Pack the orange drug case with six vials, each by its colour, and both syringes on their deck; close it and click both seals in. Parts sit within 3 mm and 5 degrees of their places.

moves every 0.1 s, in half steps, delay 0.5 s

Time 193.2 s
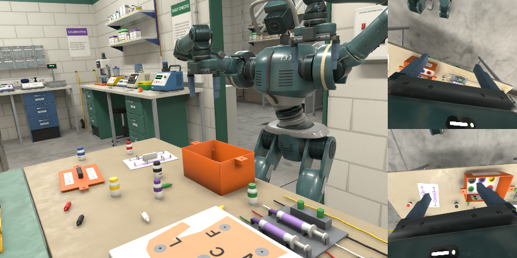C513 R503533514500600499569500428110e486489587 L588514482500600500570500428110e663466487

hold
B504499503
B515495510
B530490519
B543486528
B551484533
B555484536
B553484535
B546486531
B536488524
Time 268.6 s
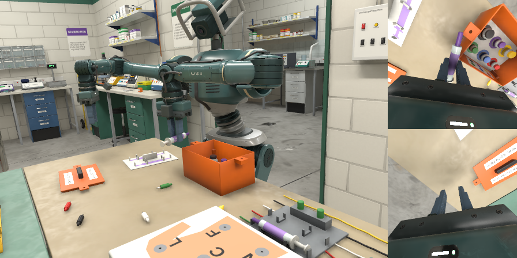C513 R390555541500600500505500400030e401502615 L476564483500600500581500442018e544511446

L441528576501530503500e425510551
L449550565501524503500
L470572538500514500500
L487582513500506500500
L497572501
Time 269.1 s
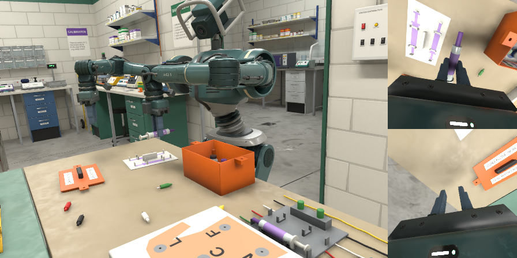C513 R390555541500600500505500400030e401502615 L458565506501600500559499419018e517510456

L501550498502500501500
L500524500
L500506500
hold
hold
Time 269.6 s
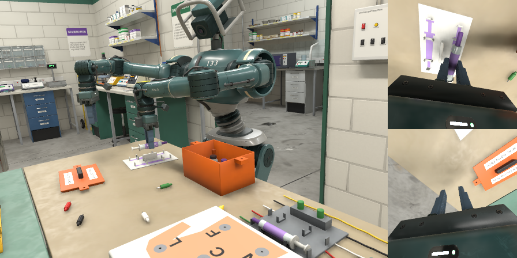C513 R390555541500600500505500400030e401502615 L449582518500600500546500411018e502518467

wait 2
L503502499
L505506499500498500500
L507508500
L507508500500498500500
L506508501
L503510502
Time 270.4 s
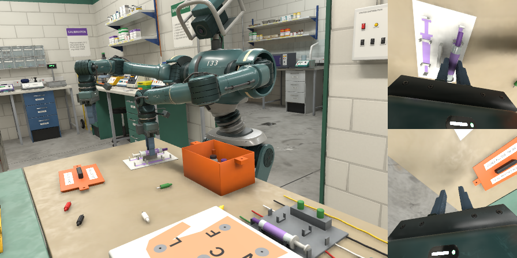C513 R390555541500600500505500400030e401502615 L449587518500600500546500411018e503522467

L502512501
L500510500
L500510500
L500512500
L500512500
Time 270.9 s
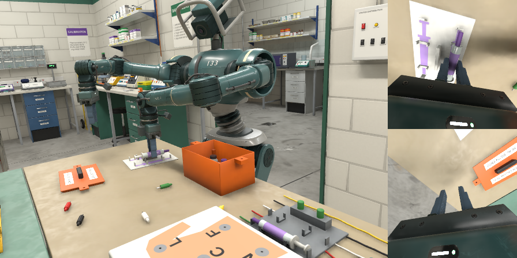C513 R390555541500600500505500400030e401502615 L451589518500600500547500412018e503523466

L500506500
hold
L500500500
hold
L500500500500498500510
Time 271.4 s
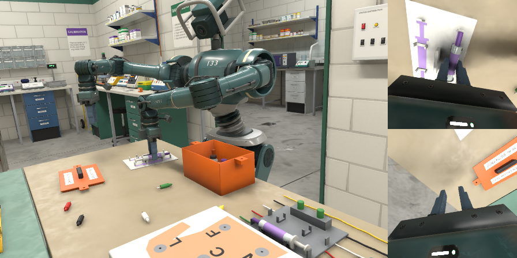C513 R390555541500600500505500400030e401502615 L451592518500600500547500412018e504525466

hold
hold
hold
L500498500
L500474500e498480499
L501444498e500462496
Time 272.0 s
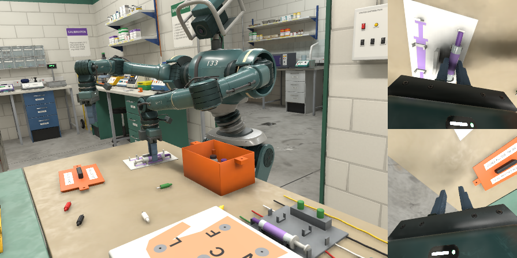C513 R390555541500600500505500400030e401502615 L451593518500600500548500412023e504525466

L503418495500502500500
L507402492500504500505
L518406474500508500500
L532420450498516499500
L545446429498522499500
L553474415500526500500
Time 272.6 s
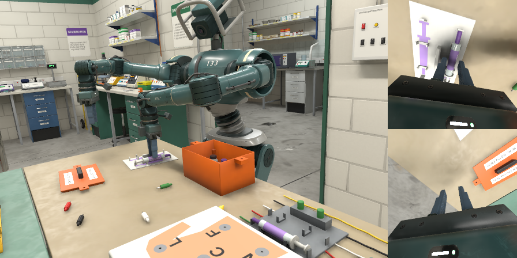C513 R390555541500600500505500400030e401502615 L451584517500600500548500412028e504519465

L557494408501528498500e590498451
L556500410501528498500e593502458
L556502410498528499500e589504467
L557502408498528499500e596506471
L557502408501530498500e594506479
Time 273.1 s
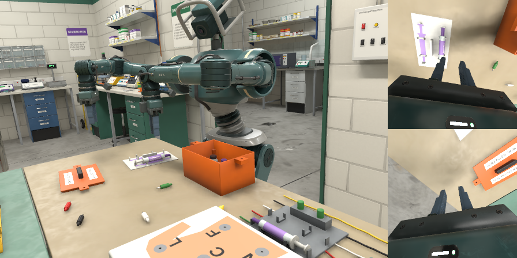C513 R390555541500600500505500400030e401502615 L459564505499600500535500406033e519510455

L556502410501530498500
L556502410498528499500
L556502410498528499500
L557502408498530499500
L557502408500530500500
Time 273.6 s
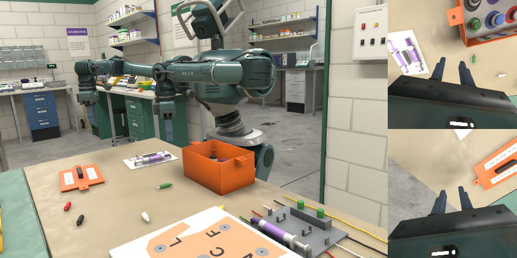C513 R390555541500600500505500400030e401502615 L475564480499600500509500400033e545512446

L557502408500528500500
L557500408498528499500e558498512
L555500407499530497500e545496511
L554500409500530500500e536500510
L557502408500530500500e532502510
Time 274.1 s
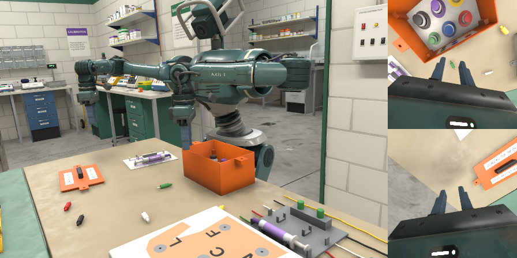C513 R390555541500600500505500400030e401502615 L489564457500600500484500401033e563514446

L557502408498528499500e525500508
L554502409498528499500
L555502407500530500500
L557502408500530500500
L557502408498530499500
